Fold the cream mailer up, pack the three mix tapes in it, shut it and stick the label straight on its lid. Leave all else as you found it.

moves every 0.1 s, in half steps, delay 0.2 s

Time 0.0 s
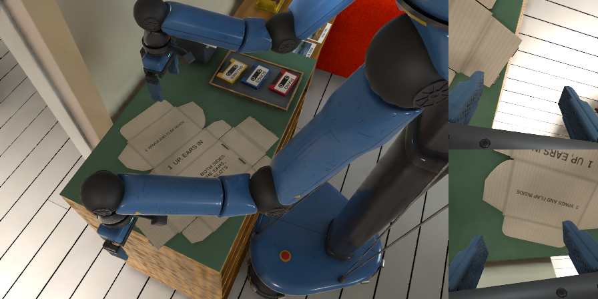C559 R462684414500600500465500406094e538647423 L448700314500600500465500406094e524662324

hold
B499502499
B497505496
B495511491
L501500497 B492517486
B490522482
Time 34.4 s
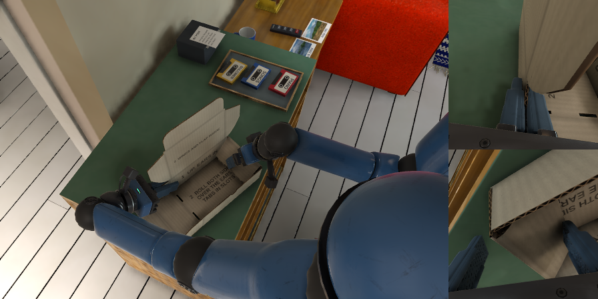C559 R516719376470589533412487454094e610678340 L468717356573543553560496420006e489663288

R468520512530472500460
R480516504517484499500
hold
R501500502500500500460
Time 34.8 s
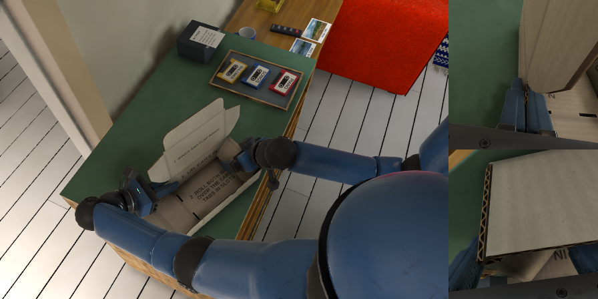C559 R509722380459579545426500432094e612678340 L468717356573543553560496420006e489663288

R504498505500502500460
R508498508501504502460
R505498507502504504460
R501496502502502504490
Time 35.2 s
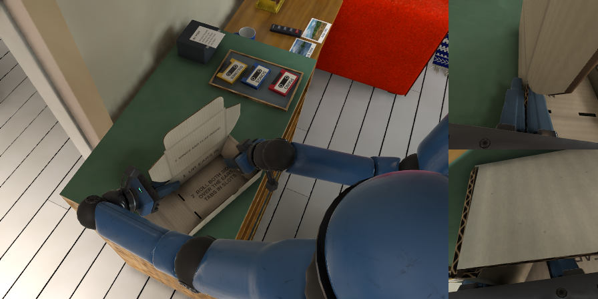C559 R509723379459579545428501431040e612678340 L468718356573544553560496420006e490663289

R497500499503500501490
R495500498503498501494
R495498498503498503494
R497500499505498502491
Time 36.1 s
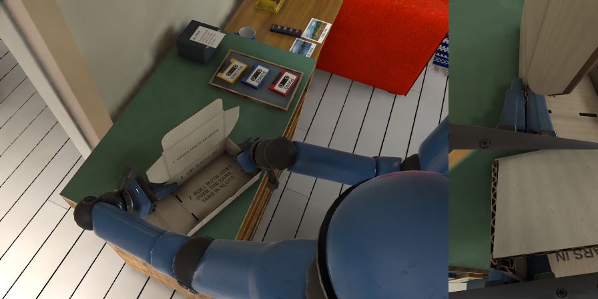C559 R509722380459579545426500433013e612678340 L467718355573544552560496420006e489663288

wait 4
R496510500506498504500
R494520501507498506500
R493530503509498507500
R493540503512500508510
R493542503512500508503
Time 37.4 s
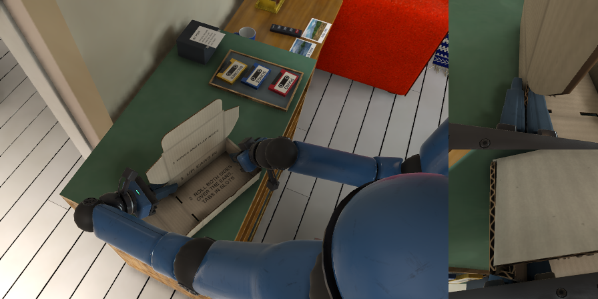C559 R509722380458579544426498433015e612678340 L467718355572544553561496421006e489663288

hold
L502500499
hold
R498506501503500501500
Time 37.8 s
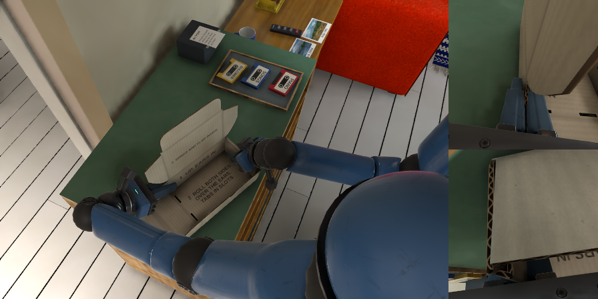C559 R508722380457578545426499433014e612678340 L466717355572544553561497421006e489663288

R501514502505500502500
R503520501506500504503
R507528501506500504500
R507530501508500503500
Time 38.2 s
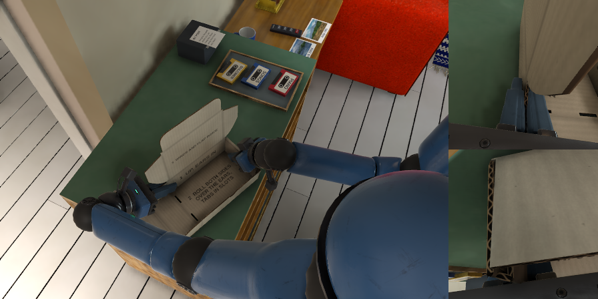C559 R508722380457578546426499433014e612678340 L466718355572544553561496420006e489663288

hold
hold
hold
hold
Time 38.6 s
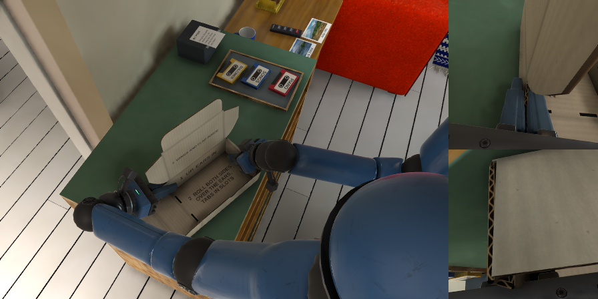C559 R509723380456577546426499432017e613678340 L467718355572545553560496420006e489663288

hold
hold
R504528505509502505483
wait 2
R507528506508502503500
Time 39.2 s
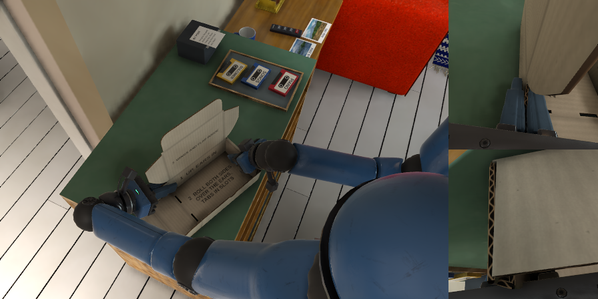C559 R508723380456577546427499432017e613678340 L467718355572545553560496420006e489663288

hold
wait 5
R504528505508498503510
R502528506508498503503
hold
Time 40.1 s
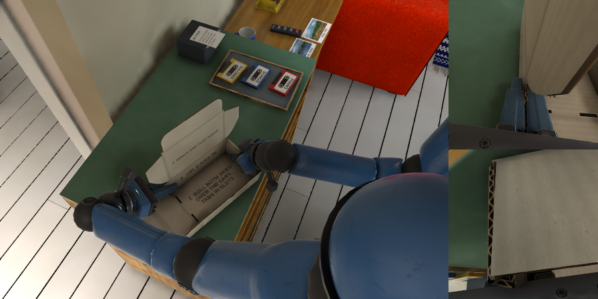C559 R509723380457578546426499433013e612678340 L467718355572545553560496420006e489663288

hold
hold
hold
hold
hold
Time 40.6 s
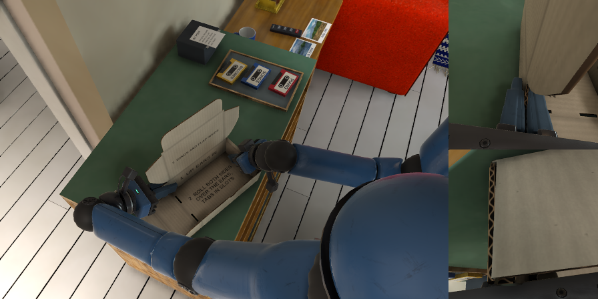C559 R509723380457578546426499432016e612678340 L467718355572545553560496420006e489663288

hold
hold
hold
R505518507507502506484 L497502503498500501526
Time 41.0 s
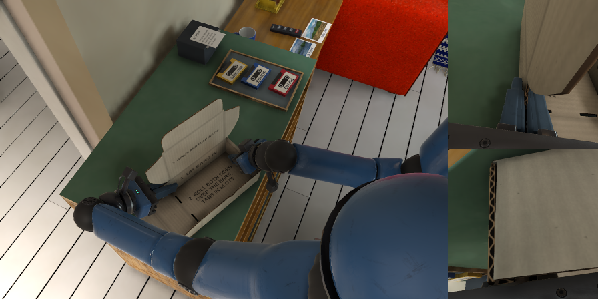C559 R509723380457578546426499432016e612678340 L467717355572545553560496420006e489663288

R505510507 L493502499500500500500
R502508506 L479502481508494494500
R502510506506500504500 L459500461518488486500
L445496448523484483500
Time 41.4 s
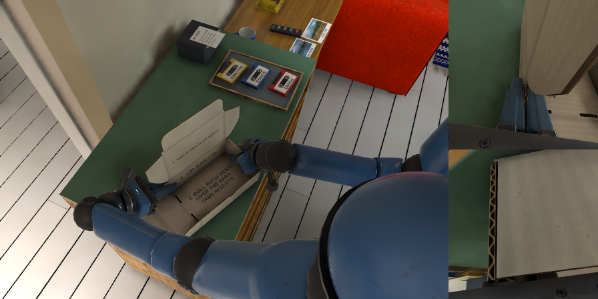C559 R509723380457577547426499433016e613678339 L467718355572544553560496420006e489663288

L469498444521488482500
L500500439515492485500
L529502451510496489500
R503510503 L554500468506500493500
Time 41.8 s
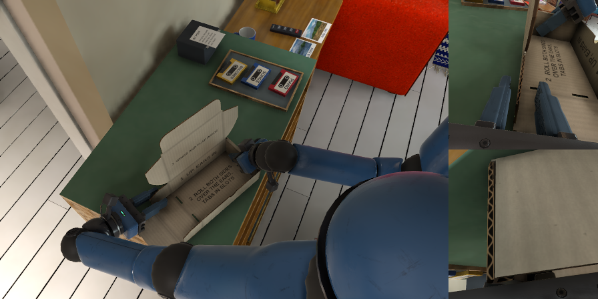C559 R509723380457577547426500433013e613678339 L458717345571528565567500426032e480658284

L564498492
L566496513500502500500
L554496535
L540500552
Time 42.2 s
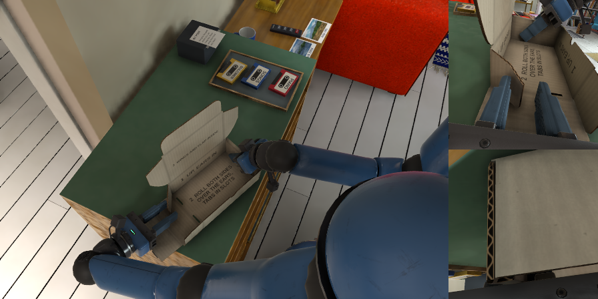C559 R509723380456577547427500432013e613678339 L468717337571521567569500427032e493668277

L521500558
L505500552
L498500536
hold
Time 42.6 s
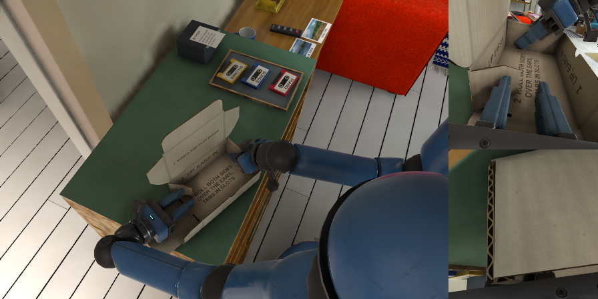C559 R509723380457577547426500433013e613678339 L477717347571521567568500427032e501671278

L482500477
L454498439
L450492430496498506500
L467482440487496516500
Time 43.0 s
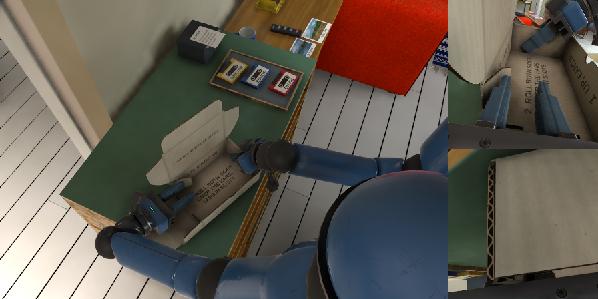C559 R509723380457577547426500433013e613678339 L476717349572521567568500427032e499670280

L485474450483494525500
L497468458482492529500
L506466465480488535500
L510466467479486537500
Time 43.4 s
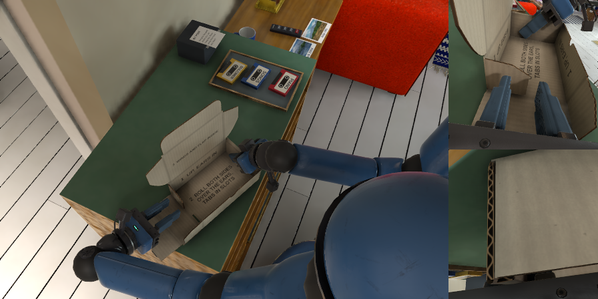C559 R509723380457577547426500432013e613678339 L468713335566534567570503429032e503672273

L519472463476490541500
L535484454469494544500
L538516457471498534500
L525556472477504518500
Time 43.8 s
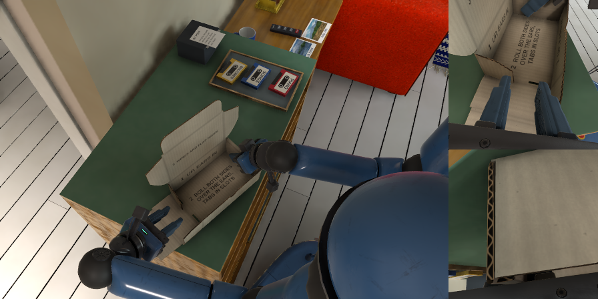C559 R509723380457577547426500433013e613678339 L470706327546561564574512434032e520677268

L500558500485508506500
L475530533
L471508554
L482500564
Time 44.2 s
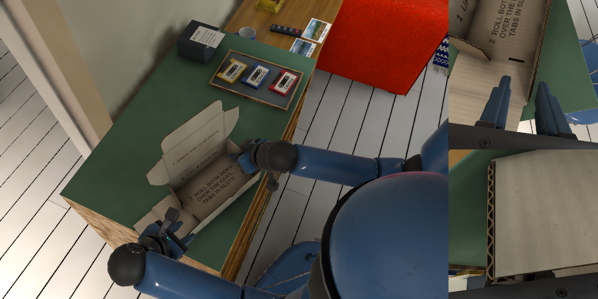C559 R509723380457577547426500433013e613678339 L476714321535579551571513431032e530678265

L504496564
L522496560
L540496548
L555498531
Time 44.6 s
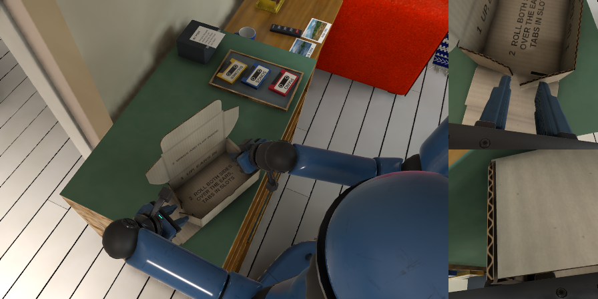C559 R509723380457577547426500433013e613678339 L472714333535579550570513430032e523677269

L555500516
L546502502
L511502480
L463500455
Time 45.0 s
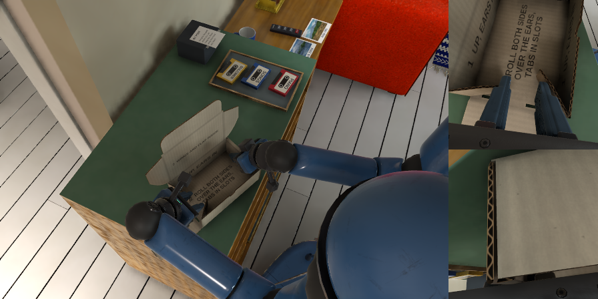C559 R509723380457577547426500433013e613678339 L483714341535579550571513430032e528678267

L435502441
L427502438
L445500454
L474500481
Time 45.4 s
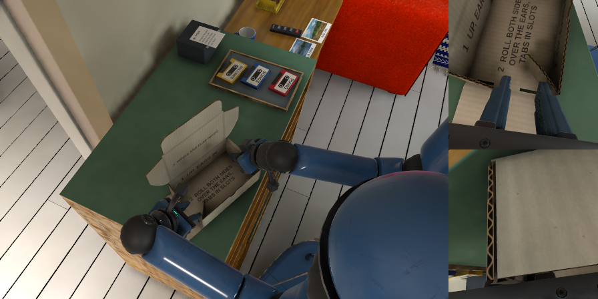C559 R509723380457577547426500432013e613678339 L478714332535579551571513431032e528678267

hold
hold
hold
hold
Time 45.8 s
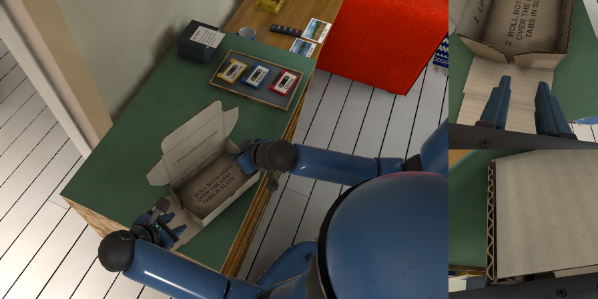C559 R509723380457577547426500432013e613678339 L471714326535579551571513430032e524677268

hold
L515500529
L528500555
L537500560497502497500
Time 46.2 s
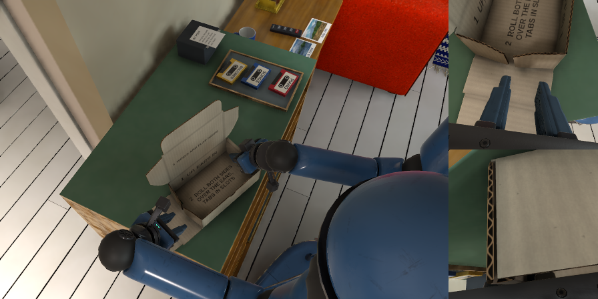C559 R509723380457577547426500432013e613678339 L471714326535579550571513430032e524677268

L542498552492502492500
L546496535489504490500
L546498520488506488500
L541500504491506489500
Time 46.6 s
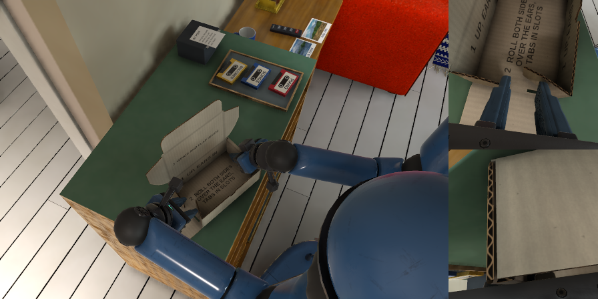C559 R509723380457577547426500433013e613678339 L479714338538579548570509429032e525677269

L533502495492504491500
L520502496
L503500497502500495500
L473502483518496481500
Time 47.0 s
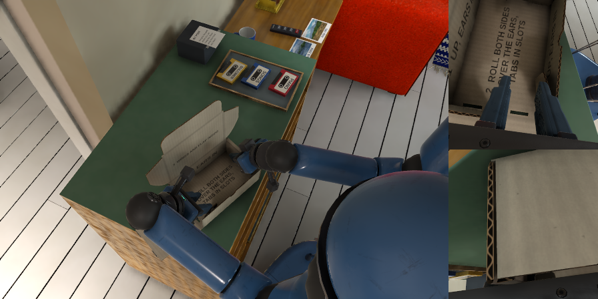C559 R509723380457577547426500432013e613678339 L488714339546580540568498426032e525677270

L447506468536490467500
L434506463544486461500
L434506470544486461500
L445508493540488465500
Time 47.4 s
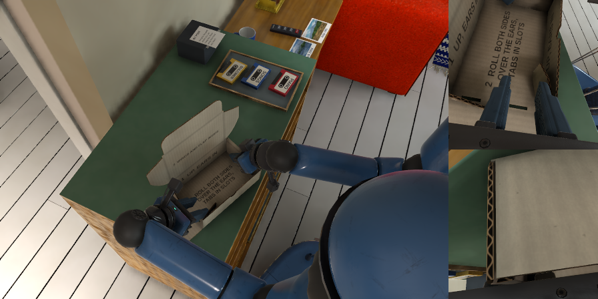C559 R509723380457577547426500432013e613678339 L483714335554567551570498428032e522677270

L456512515533490470500
L473512529528492475500
L506508545518494486500
L535506557
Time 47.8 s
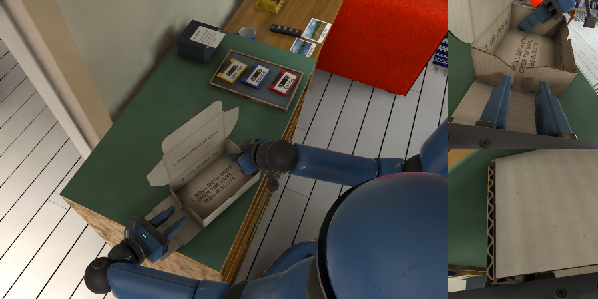C559 R509723380457577547426500432013e613678339 L471716333562531572576500435032e508674271

L544502562500500500500
L535500561
L512500554
L498502540
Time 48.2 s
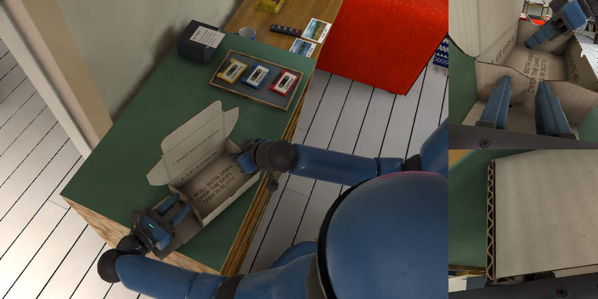C559 R509723380457577547426500433013e613678339 L476717344562521576577500437032e508674274

L494500520
L489500494
L465498459
L443498429
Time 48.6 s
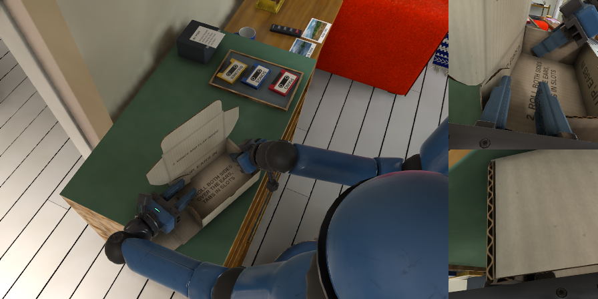C559 R509723380457577547426500433013e613678339 L477717353562521576577500437032e507673277

L431500416
L440500426499500498500
L467500460
L491500489
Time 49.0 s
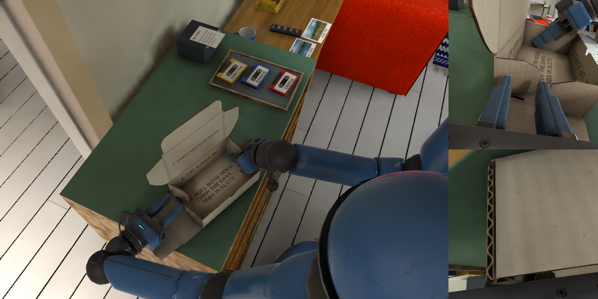C559 R509723380457577547426500433013e613678339 L466716340562521576578500437032e499671274

hold
hold
hold
hold
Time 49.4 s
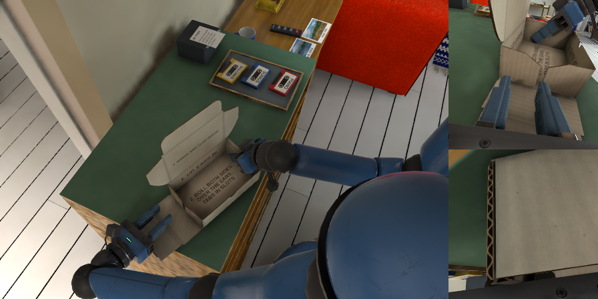C559 R509723380457577547426500433013e613678339 L462716334562520576578499437032e495669273

L479502466490502513513
L459502431481502526500
L454502420478496534500
L456506423477492538500
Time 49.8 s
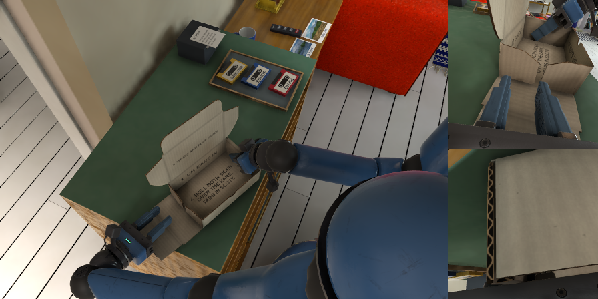C559 R509723380457577547426500433013e613678339 L460717331562525575577501436032e496669272

R502510504500500509500 L459520431476500534500
R502510504495500513500 L466532447477510527500
R502510504494502516500 L489526481486512513500
R502510504494502516500 L516512511494508502500
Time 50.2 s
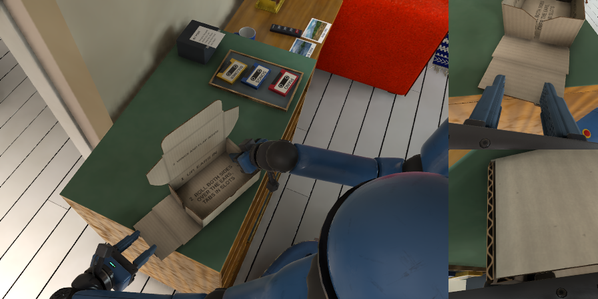C559 R509723380455577546426498432013e614678339 L451718314549553569577510437045e499671267

L526502526498504496500
L527496527501504497500
R502510504509500500500 L526474530504502509500
R499510503513500494500 L528452534505502522500
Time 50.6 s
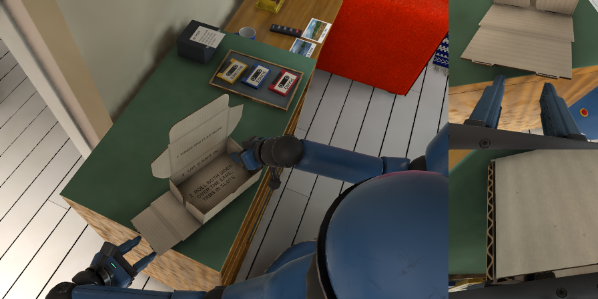C559 R509723380450577541427488433013e616678339 L452722314551559562573510432045e500672268

R499512503516500491500 L523452534508512534500
R501510502515502494500 L516462532510526544500
R501510502512502497500 L510474528511530552500
R499510503507500501500 L506484524511528556500
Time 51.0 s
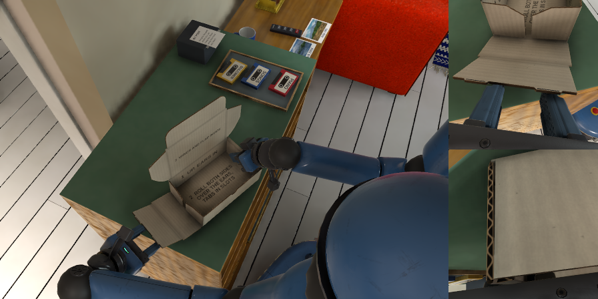C559 R509723380454577545426496432013e614678339 L458714320544564563567523429045e510675269

L504486520511528556500
L505486517511530556500
L505488517510530554500
L505488517506530554500
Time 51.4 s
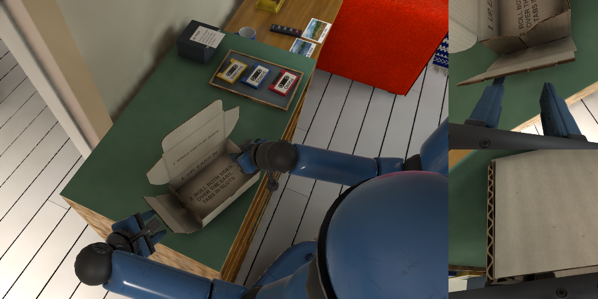C559 R509723380457577547426500433013e613678339 L459709325528575560534551421045e519677268

L506488519502532556500
L506486519498534555500
L506486519493532555500
L507486521493532555500
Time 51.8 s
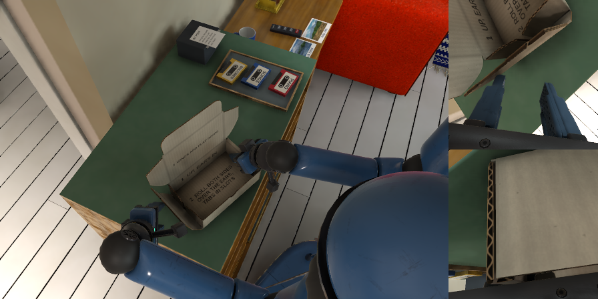C559 R509723380457577547427500432013e613678339 L461706329509580559490560421045e528678266

L508488523491532554500
L510490522488530553500
L512492523486530554500
L513494525484528553500
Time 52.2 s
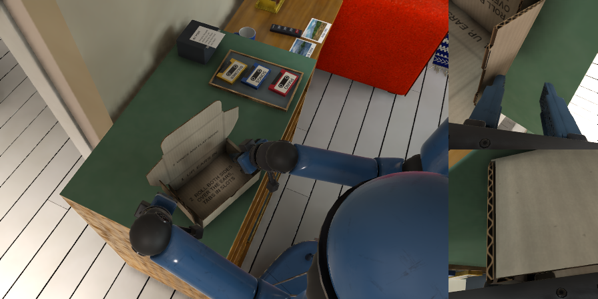C559 R509723380457577547426500432013e613678339 L462703333488583555448542426045e535678263

L522494530484514544500
L532494534486498534500
L533510531493494518500
L530528529
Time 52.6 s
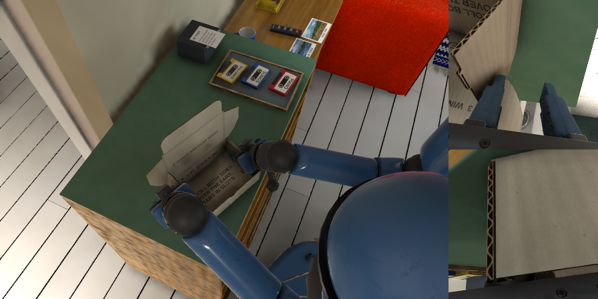C559 R509723380457577547426500432013e613678339 L466701339465580549425508434045e541677257

L520544522
R499510503 L512552512
L504554505
L500552500
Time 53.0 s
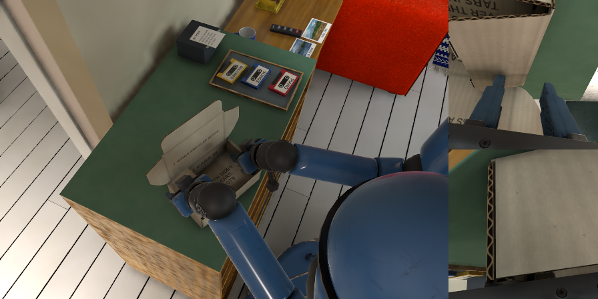C559 R509723380457577547426500433013e613678339 L472706344457578546426499432045e541677253

L497546497
L493542494
L493540494
L493536494497498499460
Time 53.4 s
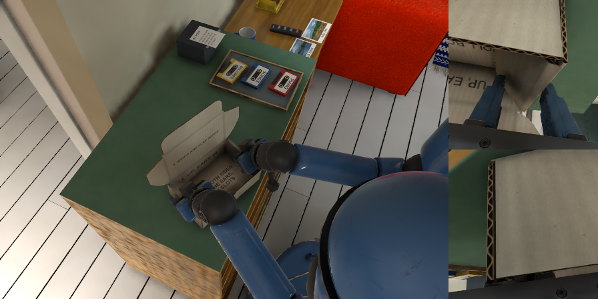C559 R509723380457577547426500433013e613678339 L473716345457578546426500433045e542677252

L494522496497498499460
L497508499500500500460
hold
L497502497498500501460
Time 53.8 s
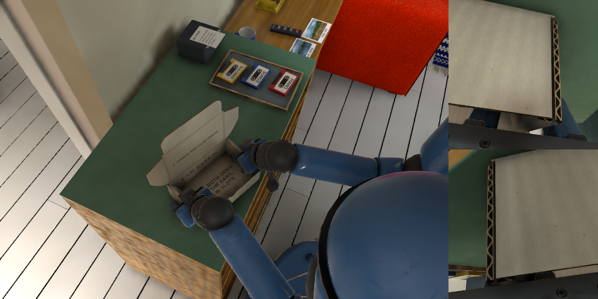C559 R509723380457577547426500432013e613678339 L472722344458578546426500432046e542677252

L495502498
hold
hold
hold
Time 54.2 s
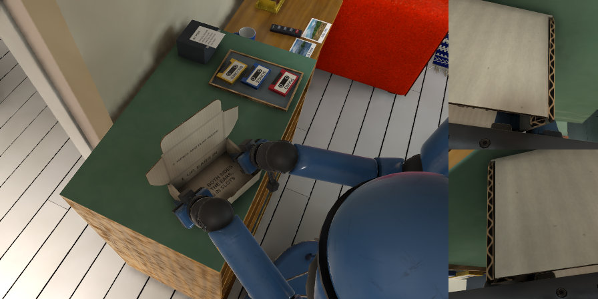C559 R509723380457577547426500433013e613678339 L472722344458578546426500432013e542677252

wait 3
L497510503503500501500
L497518503503500503500
L495526504
L495534504506498504510
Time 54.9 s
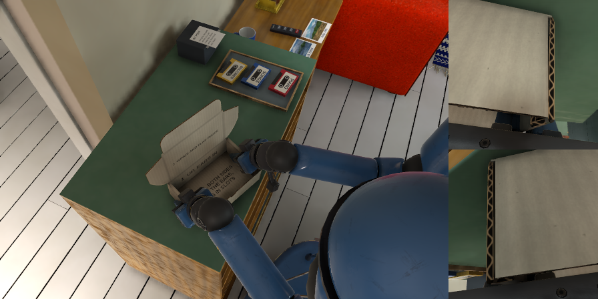C559 R509723380457577547426500433013e613678339 L472722344458578546426500433013e542677252

L494534502507498506503
L494536502
hold
hold
